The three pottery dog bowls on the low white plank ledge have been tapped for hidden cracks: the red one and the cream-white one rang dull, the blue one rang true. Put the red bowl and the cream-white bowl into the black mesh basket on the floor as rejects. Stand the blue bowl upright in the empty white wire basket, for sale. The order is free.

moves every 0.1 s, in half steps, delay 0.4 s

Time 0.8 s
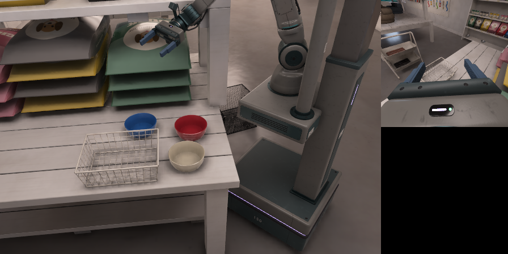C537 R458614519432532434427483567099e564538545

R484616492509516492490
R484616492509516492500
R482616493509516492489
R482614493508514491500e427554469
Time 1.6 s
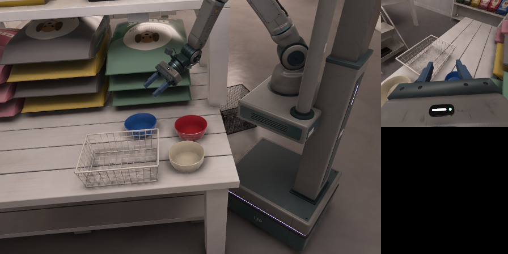C537 R451659516425547454440482578057e538554541

R477604499507508495500
R480584499505506497500
R483562499503504497497
R490534500501502498497
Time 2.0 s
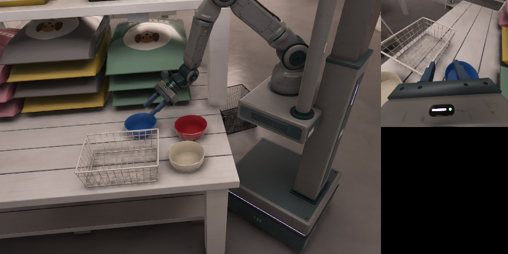C537 R447682515425554462446482582047e524568535

R497516500
hold
R500498500
hold
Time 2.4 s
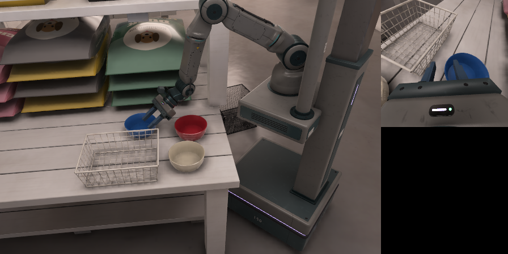C537 R444696514425556466448481583044e517579532

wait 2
R491516498
R481536498
R478556498
R479560501
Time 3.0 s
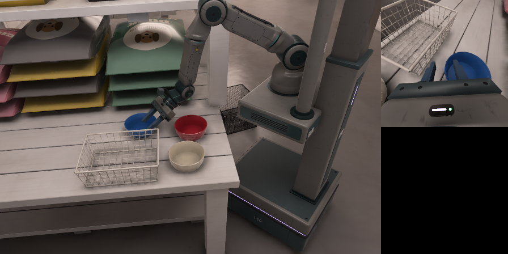C537 R444696514425556466448481583044e517579531

R485554503
R489540504
R497520503
hold
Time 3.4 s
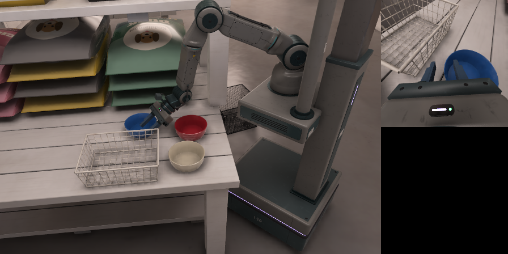C537 R440705514425556466448481583044e512589531

hold
R500500500500500500460
R500500500500500500460
R500500500500500500460
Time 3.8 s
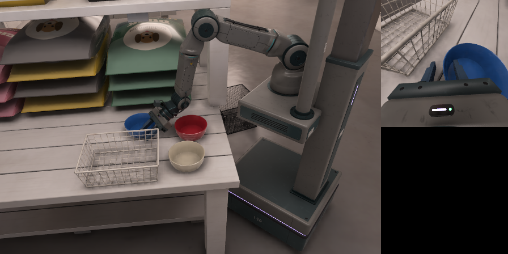C537 R439711515425556466448481583044e510594531

R501500498500500500487
R500498500
R500486500
R500468500
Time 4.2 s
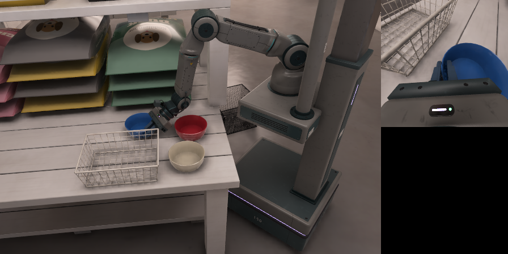C537 R439711515425556466448481583011e510594532

R500442500
R500426500
R500420500
R500424500
R499438502
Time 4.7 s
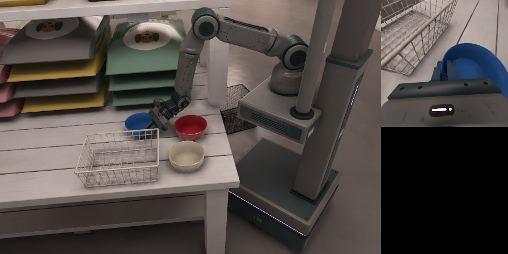C537 R439707515425556466448481583012e512589532

R500454500
R500476500
R502490501
hold
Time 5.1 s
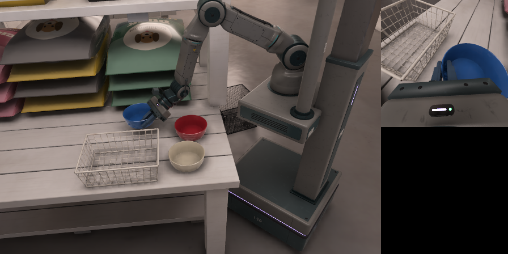C537 R439692514425557466448481583012e518577533

hold
hold
R493482486502494501500
R485462467502488501500
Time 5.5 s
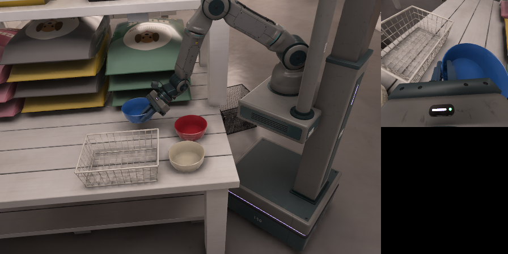C537 R439688514425556466448481583012e519575533

R477438443502480501500
R471428425502476501500
R466426413502474501500
R463434403502474501500
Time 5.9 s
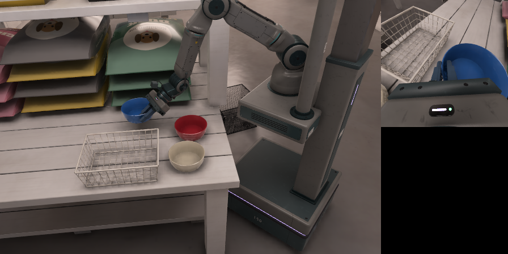C537 R437685512426556463445481581012e520573534

R465454394502476501500
R466476387500476503500
R474502380500474503500
R480520383500472503500e463562472
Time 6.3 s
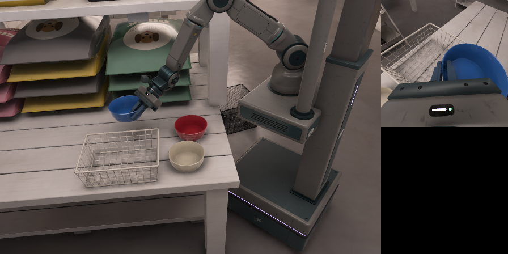C537 R431672495434557451432481570012e523570536

R486542388500472500500e461574463
R490562402500476500500e461582456
R494588428502482501500e462590461
R499606458500490503500e465596474
